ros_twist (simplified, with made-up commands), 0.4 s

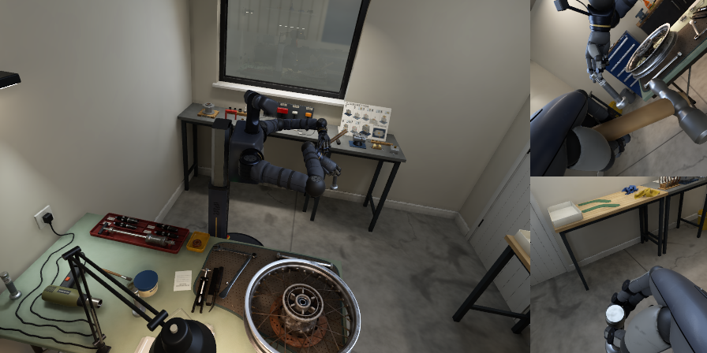R 539 -30 335, 54 45 -71, 64 -77 0, 14, tips 15 32 124, 24 60 125, 5 62 125, -10 43 56, -22 42 51. L 500 251 292, 17 -43 -89, 9 90 -42, 0, tips 14 -52 120, 21 -53 124, 4 -43 121, -13 -47 121, -27 -46 108. Base. Camera 130 -1452 1157, 1 84 -54, 99 5 11

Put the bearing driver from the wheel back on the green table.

right_twist: {linear: {x: -0.001, y: 0.000, z: 0.000}, angular: {x: 0.00, y: 0.00, z: 0.00}}
right_gripper: {position: 0.000}
right_thumb: {thumb_x: 0.000, thumb_y: 0.000, thumb_z: 0.000}
right_index: {index_x: 0.000, index_y: 0.000, index_z: 0.000}
right_middle: {middle_x: 0.000, middle_y: 0.000, middle_z: 0.000}
right_ring: {ring_x: 0.000, ring_y: 0.000, ring_z: 0.000}
right_little: {little_x: 0.000, little_y: 0.000, little_z: 0.000}
left_twist: {linear: {x: 0.000, y: -0.001, z: 0.002}, angular: {x: 0.00, y: 0.00, z: 0.00}}
left_gripper: {position: 0.000}
left_thumb: {thumb_x: 0.000, thumb_y: 0.000, thumb_z: 0.000}
left_index: {index_x: 0.000, index_y: 0.000, index_z: 0.000}
left_middle: {middle_x: 0.000, middle_y: 0.000, middle_z: 0.000}
left_ring: {ring_x: 0.000, ring_y: 0.000, ring_z: 0.000}
left_little: {little_x: 0.000, little_y: 0.000, little_z: 0.000}
cmd_vel: {linear: {x: -0.251, y: -0.007}, angular: {z: 0.146}}
